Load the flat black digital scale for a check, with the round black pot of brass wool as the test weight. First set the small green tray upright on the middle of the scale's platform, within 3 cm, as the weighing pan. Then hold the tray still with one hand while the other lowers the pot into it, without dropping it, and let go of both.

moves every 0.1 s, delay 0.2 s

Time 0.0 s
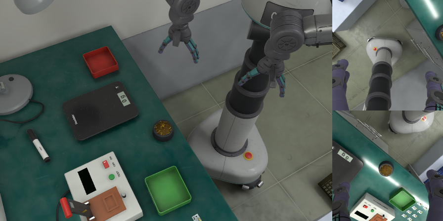C557 R513643387500600500596500472083t500450596i508549597m492549597e541555405 L562640358500600500404500528083t500550596i508451597m492451597e616583353

hold
R494498498499503501500t500504500i500496500m500496500 L499498499498503502500
R485495494496508504500t500507500i500493500m500493500 L497495497495507505500
R473492490494514506500t500510500i500490500m500490500 L495491495491511509500
R463490487492520508500t500510500i500490500m500490500 L493488494488515512500
R455488486490524510500t500509500i500490500m500490500 L490486495486519515500
R448487486489526511500t500507500i500489500m500489500 L488484496484521517500
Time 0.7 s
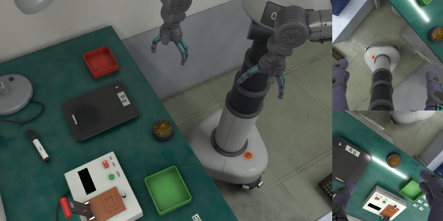C557 R502640383491599493589504454067t500460596i508539597m492539597e538556404 L560637356487599489410493543083t500550596i508451597m492451597e619580354

R446486488489527512500t500506500i500489500m500489500e487508487 L487483499483522518500
R447486490489526512500t500505500i500489500m500489500e488510486 L487484502483523518500
R451487492489524511500t500506500i500490500m500490500e487510487 L488484505483523517500
R456489495490522510500t500507500i500495500m500495500 L489485508484521517500
R463490497492518508500t500508499i500496499m500496499 L491486511485519516500
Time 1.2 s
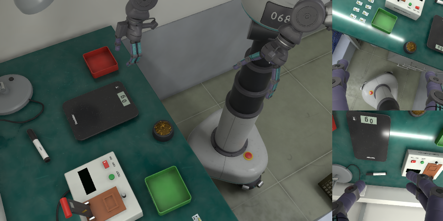C557 R476633377468593484559507420045t500469597i508525597m492525597e533559399 L553629355453584474435487575083t500550596i508451597m492451597e625578355

R469492499494515507500t500508499 L493488512487518514500
R476494500495512505500t500502499i500495499m500495499 L494489512489515512500
R482495500496510504500t500510497i500489497m500489497 L496491511491512510500
R489497500497506503500t500502500i500500501m500500501 L497493509492510508500
R496498500t500508499i500497500m500497500 L499495507494508506500
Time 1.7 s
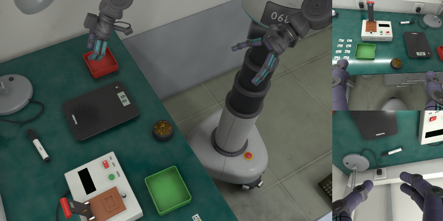C557 R459629375451586484533501405029t500478596i508518596m492518596e527564394 L549622361425562476466495594083t500550596i508451597m492451597e631579354

Rt500498501i500505501m500505501 L500496505497504504500
Rt500498501
R500500500 L500500501500500500500
L500500500
L500500500
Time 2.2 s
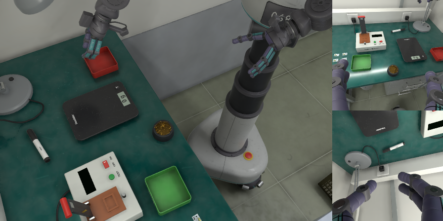C557 R457628375449585484529500404026t500481596i508518596m492518596e526565393 L548620364419554479475500597083t500550596i508451597m492451597e632581353

R500501500 L500501500
R500505500e501506498 L500505500e500507499
R500510500e502512498 L500510500e500512499
R501514500e502516500 L500514500e501516500
R501518501e501519501 L500518500e500519501
R500522501e500522500 L500522501e500522500
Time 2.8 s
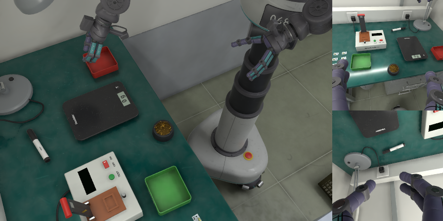C557 R457632375449585484529500404027t500481596i508519596m492519596e526568393 L548623364419554479475500597083t500550596i508451597m492451597e632584352

R500526500e498523500 L500526501e499525498
R500526500e497522500 L500527500e499526498
R500523500e499521500 L500523500e500523499
R500521500e500521500 L500521500e500521500
R500520500e500521500 L500521500e500521500
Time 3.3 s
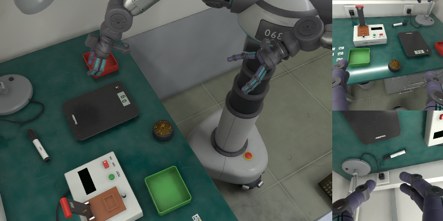C557 R457644375449585484529500404027t500481596i508519596m492519596e525579393 L548636364419554479475500597083t500550596i508451597m492451597e632596352

R500521500e500521500 L500521500e500521500
R500520501e500521500 L500520501e501520500
R500521501e500521500 L501520501e500521500
R500520500e500521500 L500520500e501520500
R500520500e500521500 L500521500e500521500
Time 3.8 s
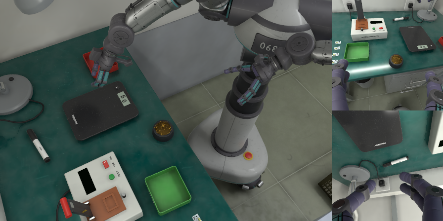C557 R457656375449585484529500404027t500481596i508519596m492519596e525590393 L548648364419554479475500597083t500550596i508451597m492451597e632608352

R500519500e501521500 L500520500e500520500
R500520500e500521500 L500520501e500521500
R500521500e500521500 L500521500e500521500
R500521500e500521500 L500521500e500521500
R501521501e500521500 L500520500e500521500
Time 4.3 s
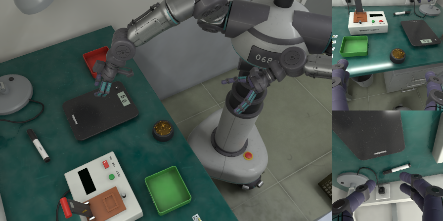C557 R457667375449585484529500404027t500481596i508519596m492519596e525602393 L548659364419554479475500597083t500550596i508451597m492451597e632619352

R501520500e500521500 L500520500e501520500
R500520500e500521500 L501520500e501520500
R500520500e500521500 L500520500e500520500
R500520501e500521500 L500520501e500520500
R500520500e500521500 L500521501e500521500
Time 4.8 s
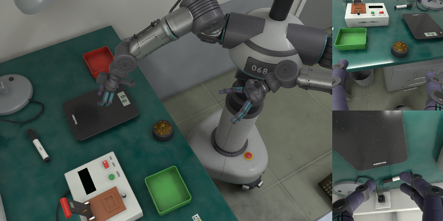C557 R457678375449585484529500404027t500481596i508519596m492519596e525613393 L548670364419554479475500597083t500550596i508451597m492451597e632630352

R500519500e500521500 L500519500e501520500
R500516500e502520500 L500516500e501517502
R500511500e503516500 L500511500e502513502
R500506500e502509500 L500506500e501507501
Re500502500
